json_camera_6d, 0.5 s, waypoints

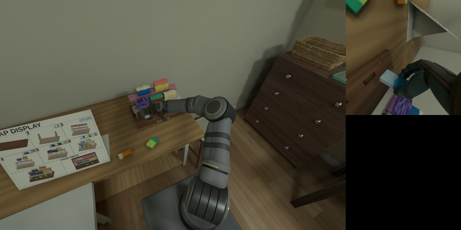R -172 -20 895, -15 -11 98, -95 29 -11, 27, tips 12 19 104, 20 59 105, 6 58 105. Base. Camera 735, 0 -67 -74
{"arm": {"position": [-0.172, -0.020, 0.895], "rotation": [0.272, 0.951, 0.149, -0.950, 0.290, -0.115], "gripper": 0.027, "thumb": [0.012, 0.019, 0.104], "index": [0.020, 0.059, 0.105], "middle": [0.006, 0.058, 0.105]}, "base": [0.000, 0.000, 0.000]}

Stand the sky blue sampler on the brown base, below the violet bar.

{"arm": {"position": [-0.154, -0.021, 0.917], "rotation": [0.361, 0.899, 0.247, -0.890, 0.411, -0.196], "gripper": 0.012, "thumb": [0.013, 0.034, 0.101], "index": [0.019, 0.053, 0.104], "middle": [0.005, 0.050, 0.102]}, "base": [0.000, 0.000, 0.000]}
